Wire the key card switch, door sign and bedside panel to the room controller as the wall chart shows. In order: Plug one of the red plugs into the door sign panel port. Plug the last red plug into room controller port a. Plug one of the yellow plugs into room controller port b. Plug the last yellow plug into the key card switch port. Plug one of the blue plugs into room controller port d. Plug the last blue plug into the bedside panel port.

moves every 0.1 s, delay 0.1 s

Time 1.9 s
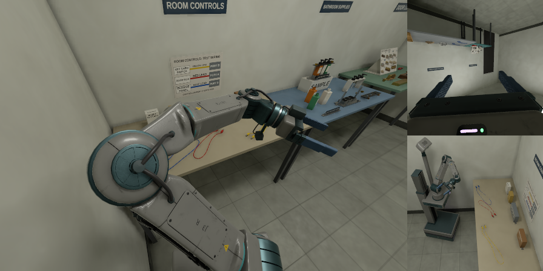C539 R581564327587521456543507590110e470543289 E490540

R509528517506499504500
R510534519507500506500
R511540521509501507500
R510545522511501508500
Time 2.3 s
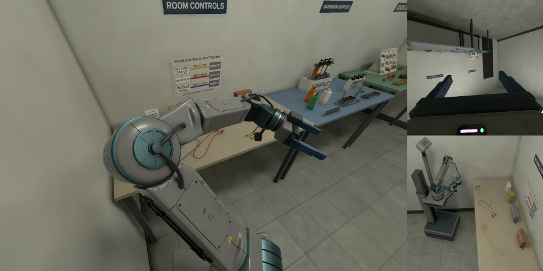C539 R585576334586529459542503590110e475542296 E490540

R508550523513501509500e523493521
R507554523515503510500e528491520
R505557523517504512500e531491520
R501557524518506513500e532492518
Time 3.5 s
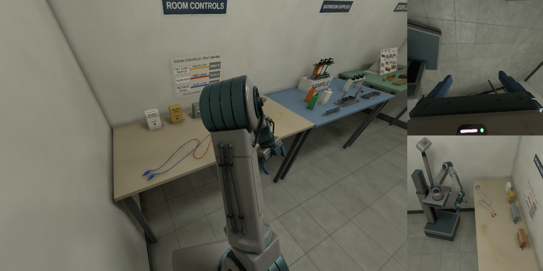C539 R580637365545588487578468554110e512533315 E490540

R478506531522517515500e529492490
R479499531521518514500e526492488
R481494529520517513500e522493487
R483489527518516513500e519493487
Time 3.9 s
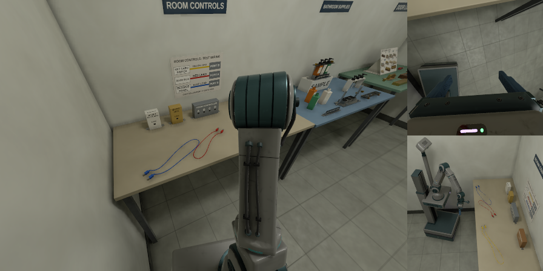C539 R571640378525596508594474522110e524530311 E490540

R485486524516515512500e516494487
R488485522514513510500e513495488
R490485519513511509500e510496489
R491486516511510508500e508496490
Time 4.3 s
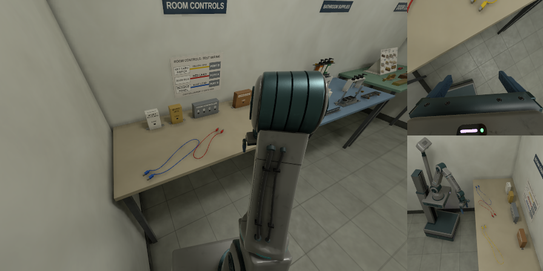C539 R564635389513595527599488495110e531527306 E490540

R493487512508508506500e506497492
R495490509506506505500e505498494
R497494506504504503500
R499497503
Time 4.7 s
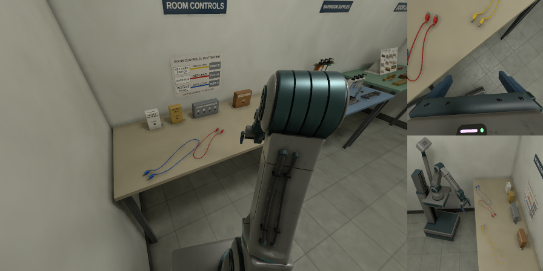C539 R561629394508592537598498482110e533526303 E490540

R500499501501500500500
hold
hold
hold
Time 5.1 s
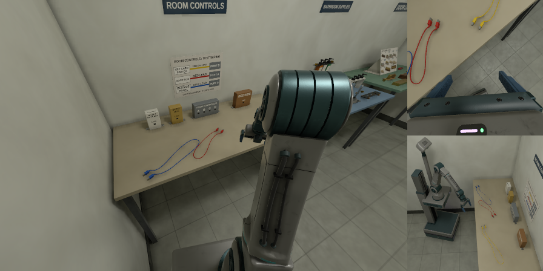C539 R561628395508592539598500481110e533526302 E490540

R500498500
R500493500e501493500
R500485500e501484500
R500477500e500478500
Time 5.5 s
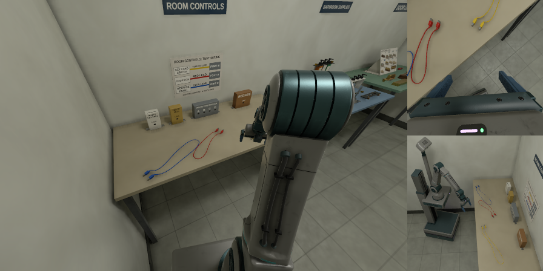C539 R561628395508592539598500481110e534527302 E490540

R500473500e499477498
R499474500e500478498
R500477500e500479499
R500480500e500479500
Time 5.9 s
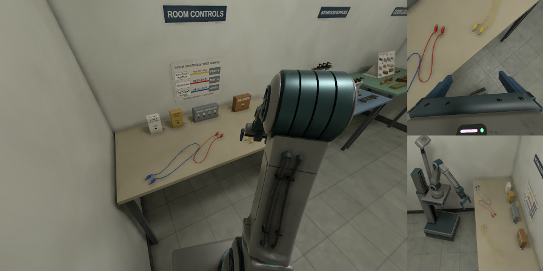C539 R561627395508592539598500481110e533527301 E490540

R500480500e500479501
R500481499e500479501
R500485500e501480503
R500492500e501487504
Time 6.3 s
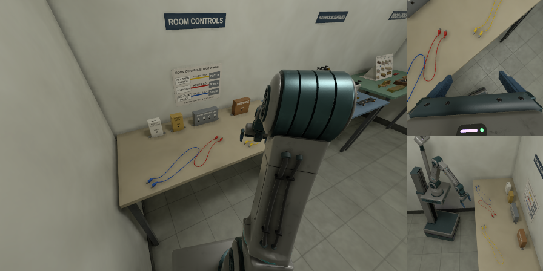C539 R561627395508592539598500481110e533527301 E490540

Re500496502
hold
hold
R500499500
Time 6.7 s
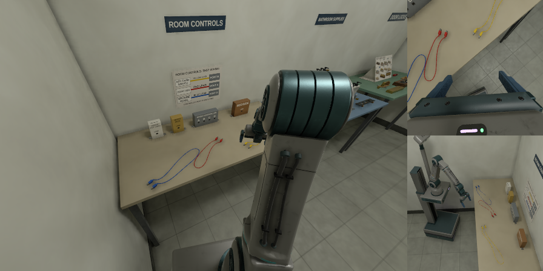C539 R561628395508592539598500481110e534526302 E490540

hold
B503500494
B508500484
B515500470
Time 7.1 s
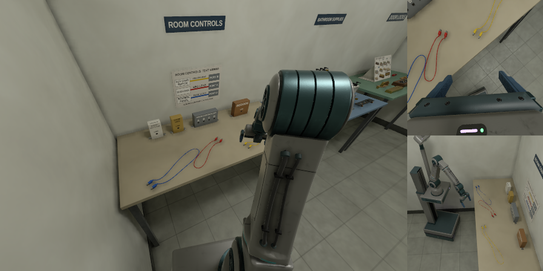C539 R561628395508592539598500481110e533526302 E490540

R501501501 B521499457
R502500501 B526499445
B531498436
R501500500 B535498430
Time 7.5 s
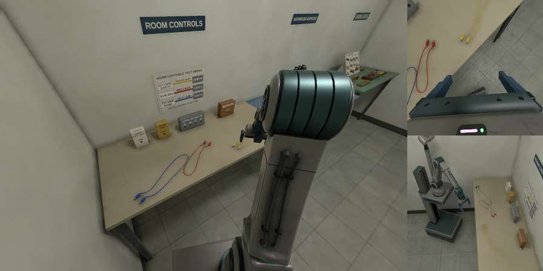C539 R561628395508592539598500481110e533526301 E490540

B538497424
B539497421
B539497419
R501500500 B539497421
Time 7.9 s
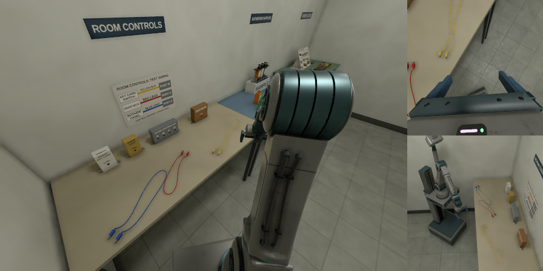C539 R562628395508592539598500481110e533526300 E490540

B538497424
B535497430
B531498438
B527498447
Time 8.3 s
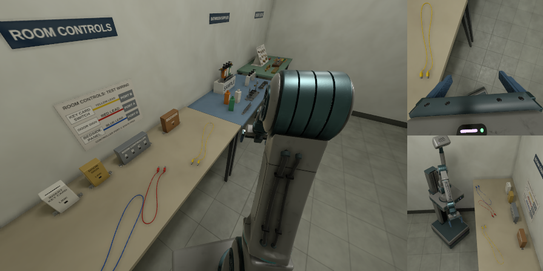C539 R562629395508592539598500481110e533526300 E490540

R499499500 B522499458
B516499469
R499499499 B509499482
B504499494
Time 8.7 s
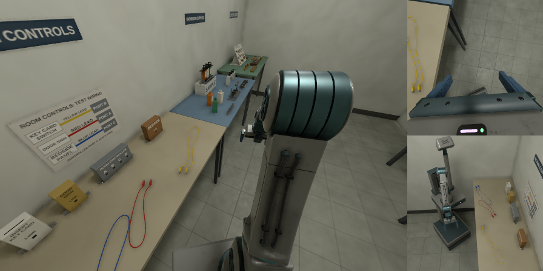C539 R561629395508592539598500481110e533526302 E490540

R499499499 B506499508
R499500500 B513500522
B521500538
R498501502 B529501552
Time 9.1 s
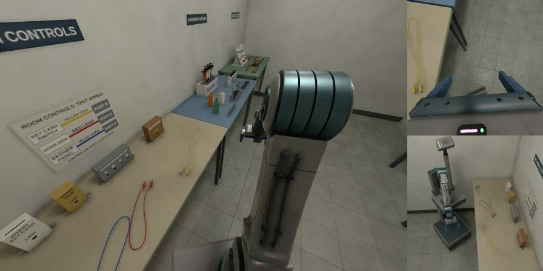C539 R561628395508592539598500481110e534526301 E490540

B536501563
R499500501 B541502573
R499501501 B544503579
B546504584
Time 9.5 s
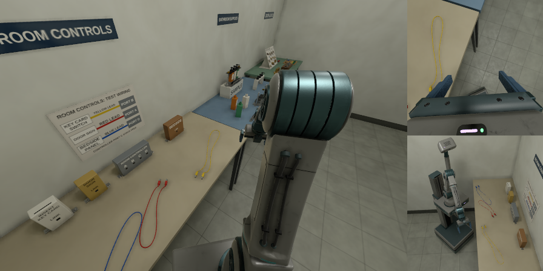C539 R561628395508592539598500481110e535526300 E490540

B547504583
B546504580
B543504574
B538503567
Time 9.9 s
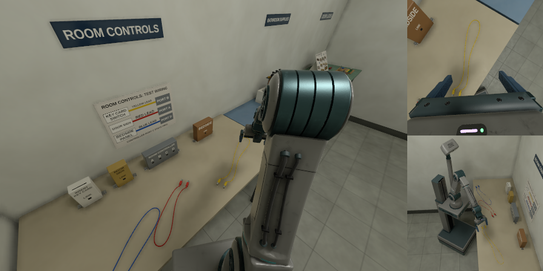C539 R561629395508592539598500481110e535526300 E490540

B533503556
B526502544
B519502530
R501499499 B510501514
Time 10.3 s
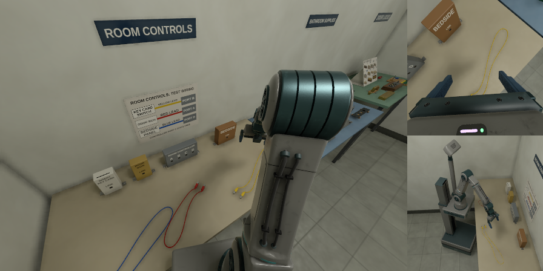C539 R561629395508592539598500481110e534526301 E490540

R503499499
hold
hold
R499500500
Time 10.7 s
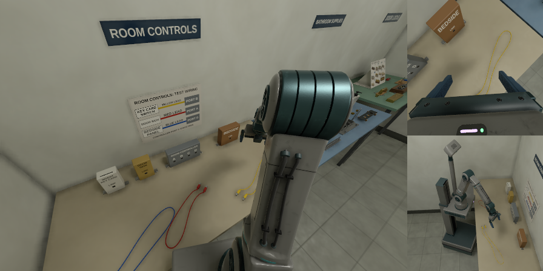C539 R561628395508592539598500481110e533526303 E490540

hold
hold
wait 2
B500500500 E508508
E531530
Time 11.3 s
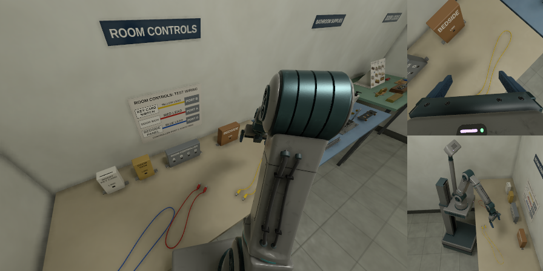C539 R561628395508592539598500481110e534526302 E490540

E559557
E577575
E574572
E550549
